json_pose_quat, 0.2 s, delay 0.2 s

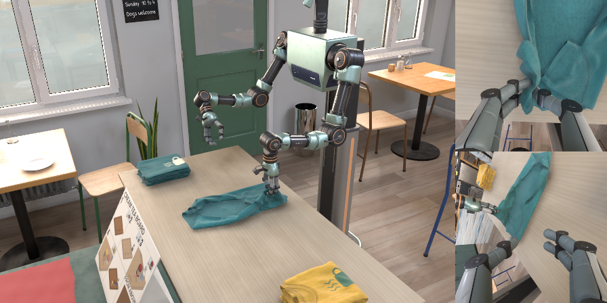R 558 -100 196, 1 72 -69, 47 -61 -63, 40, tips 0 -29 146, 12 28 147, -12 28 147. L 484 283 89, 0 -1 -100, 0 -100 1, 0, tips 0 5 142, 12 -8 145, -12 -9 146. Base. Camera 1286 1631 1035, -37 -82 -43, -90 43 -4
{"right": {"position": [0.558, -0.100, 0.196], "rotation": [0.381, -0.892, -0.222, -0.102], "gripper": 0.040, "thumb": [0.000, -0.029, 0.146], "index": [0.012, 0.028, 0.147], "middle": [-0.012, 0.028, 0.147]}, "left": {"position": [0.484, 0.283, 0.089], "rotation": [0.003, 1.000, -0.002, -0.001], "gripper": 0.000, "thumb": [0.000, 0.005, 0.142], "index": [0.012, -0.008, 0.145], "middle": [-0.012, -0.009, 0.146]}, "base": [0.000, 0.000, 0.000]}

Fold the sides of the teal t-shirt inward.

{"left": {"position": [0.486, 0.253, 0.081], "rotation": [-0.018, 1.000, -0.002, -0.001], "thumb": [0.000, -0.010, 0.133], "index": [0.012, 0.007, 0.138], "middle": [-0.012, 0.007, 0.138]}}
